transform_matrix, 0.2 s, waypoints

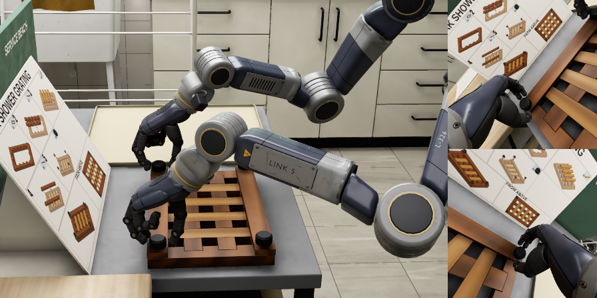R 600 -150 932, 0 -1 -100, 100 -6 0, 36, tips 15 21 124, 24 72 125, 6 72 125, -10 40 65, -21 39 58. L 599 152 934, 0 0 -100, -94 35 0, 36, tips 15 -21 124, 24 -72 125, 6 -72 125, -10 -41 63, -22 -39 58. Base. Camera 580 1158 1545, -8 -91 -41, -100 8 2
right matrix: 0.061 0.998 -0.003 0.600 0.998 -0.061 -0.008 -0.150 -0.008 -0.002 -1.000 0.932; gripper: 0.036; thumb: 0.015 0.021 0.124; index: 0.024 0.072 0.125; middle: 0.006 0.072 0.125; ring: -0.010 0.040 0.065; little: -0.021 0.039 0.058
left matrix: -0.348 -0.938 -0.001 0.599 -0.938 0.348 0.001 0.152 -0.001 0.001 -1.000 0.934; gripper: 0.036; thumb: 0.015 -0.021 0.124; index: 0.024 -0.072 0.125; middle: 0.006 -0.072 0.125; ring: -0.010 -0.041 0.063; little: -0.022 -0.039 0.058
base: 0.000 0.000 0.000

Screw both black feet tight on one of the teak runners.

right matrix: -0.359 0.933 -0.009 0.600 0.933 0.359 -0.006 -0.151 -0.003 -0.010 -1.000 0.932; index: 0.024 0.073 0.125; middle: 0.007 0.072 0.125; ring: -0.010 0.040 0.066; little: -0.022 0.039 0.059
left matrix: 0.081 -0.997 -0.002 0.599 -0.997 -0.081 0.001 0.152 -0.001 0.002 -1.000 0.933; index: 0.024 -0.073 0.125; middle: 0.006 -0.071 0.125; ring: -0.011 -0.041 0.065; little: -0.021 -0.039 0.059
